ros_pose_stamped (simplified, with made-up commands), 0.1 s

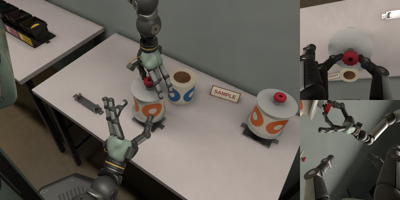R 388 -153 1108, 70 57 42, -66 31 68, 84, tips 0 -51 145, 23 99 133, 0 50 147, -23 102 129. L 513 18 1037, -1 -2 -100, -26 97 -2, 34, tips 0 28 144, 23 -88 140, 0 -24 146, -23 -91 138. Base. Camera 216 -582 1682, 30 59 -75, 90 -45 0
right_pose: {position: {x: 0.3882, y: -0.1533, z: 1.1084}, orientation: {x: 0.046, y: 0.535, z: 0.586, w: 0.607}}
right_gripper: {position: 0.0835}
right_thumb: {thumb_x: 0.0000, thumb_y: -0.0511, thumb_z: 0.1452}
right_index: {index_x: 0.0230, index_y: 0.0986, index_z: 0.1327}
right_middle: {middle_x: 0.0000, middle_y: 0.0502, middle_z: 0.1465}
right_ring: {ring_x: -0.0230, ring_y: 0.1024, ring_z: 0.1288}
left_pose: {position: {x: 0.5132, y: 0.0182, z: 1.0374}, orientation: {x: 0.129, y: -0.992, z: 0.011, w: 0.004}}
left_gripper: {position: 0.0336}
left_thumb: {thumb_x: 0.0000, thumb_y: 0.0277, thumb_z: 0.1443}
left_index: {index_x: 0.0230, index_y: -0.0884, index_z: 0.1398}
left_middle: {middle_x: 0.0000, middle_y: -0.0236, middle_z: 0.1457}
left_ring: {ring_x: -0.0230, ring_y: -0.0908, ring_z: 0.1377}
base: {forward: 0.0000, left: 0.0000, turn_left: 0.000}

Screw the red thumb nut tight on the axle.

right_pose: {position: {x: 0.3883, y: -0.1534, z: 1.1098}, orientation: {x: 0.045, y: 0.535, z: 0.586, w: 0.607}}
right_gripper: {position: 0.0843}
right_thumb: {thumb_x: 0.0000, thumb_y: -0.0514, thumb_z: 0.1452}
right_index: {index_x: 0.0230, index_y: 0.1017, index_z: 0.1296}
right_middle: {middle_x: 0.0000, middle_y: 0.0505, middle_z: 0.1465}
right_ring: {ring_x: -0.0230, ring_y: 0.1019, ring_z: 0.1290}
left_pose: {position: {x: 0.5124, y: 0.0179, z: 1.0385}, orientation: {x: -0.093, y: -0.996, z: 0.009, w: 0.003}}
left_gripper: {position: 0.0186}
left_thumb: {thumb_x: 0.0000, thumb_y: 0.0147, thumb_z: 0.1405}
left_index: {index_x: 0.0230, index_y: -0.0822, index_z: 0.1432}
left_middle: {middle_x: 0.0000, middle_y: -0.0065, middle_z: 0.1403}
left_ring: {ring_x: -0.0230, ring_y: -0.0845, ring_z: 0.1411}
base: {forward: 0.0000, left: 0.0001, turn_left: 0.000}
